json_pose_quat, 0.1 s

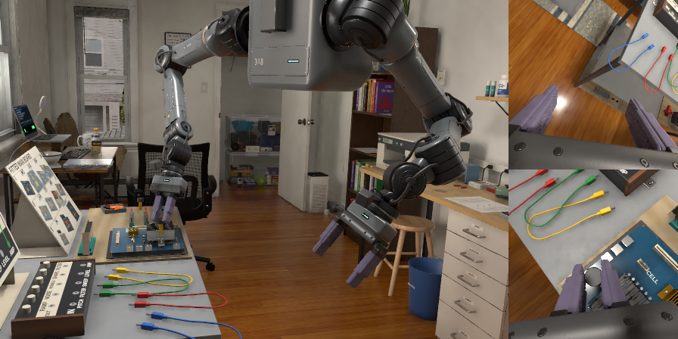R 261 -294 117, 43 32 -84, 60 -80 0, 23. L 192 331 172, 53 -28 -80, -8 -96 28, 94. Camera 858 932 517, -60 -78 -18, -80 60 3
{"right": {"position": [0.261, -0.294, 0.117], "rotation": [0.086, -0.911, -0.304, -0.266], "gripper": 0.023}, "left": {"position": [0.192, 0.331, 0.172], "rotation": [0.146, 0.949, 0.002, 0.281], "gripper": 0.094}}

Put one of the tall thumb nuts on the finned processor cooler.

{"right": {"position": [0.260, -0.294, 0.109], "gripper": 0.000}, "left": {"position": [0.192, 0.331, 0.171], "rotation": [0.146, 0.949, 0.003, 0.281]}}
